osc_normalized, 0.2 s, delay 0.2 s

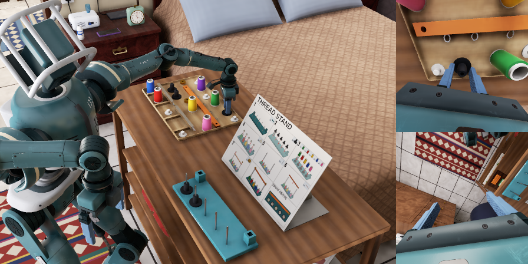R 415 -290 369, 0 0 -100, 0 100 0, 110. L 304 745 31, 0 0 -100, -55 83 1, 35. Base. Camera 953 -899 1220, -35 72 -60, 90 43 0

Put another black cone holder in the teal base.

[0.000, 0.000, 0.000, 0.000, 0.000, 0.000, -1.00, 0.000, 0.000, 0.000, 0.000, 0.000, -0.014, 1.00, 0.000, 0.000, 0.000]
